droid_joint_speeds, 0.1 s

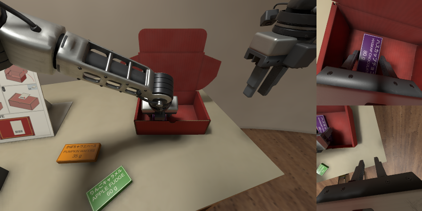R joints 121 70 -90 120 -66 109 -126, 327 -288 205, 1 0 -100, 0 -100 0, 30. L joints 111 -3 -120 94 -101 57 -86, 464 -77 23, 46 -7 -89, -16 -99 0, 64. Torso joints 278. Base. Head -10 42. Camera 123 -14 378, 73 -13 -67, -17 -99 0

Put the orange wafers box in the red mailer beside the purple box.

[0.02, -0.01, 0.02, -0.01, 0.03, 0.03, 0.01, 0.73, 0.40, 0.14, 0.27, 0.05, 0.49, 0.19, -0.35, 0.42, -0.011, 0.000, 0.000, 0.00, 0.00, 0.00]
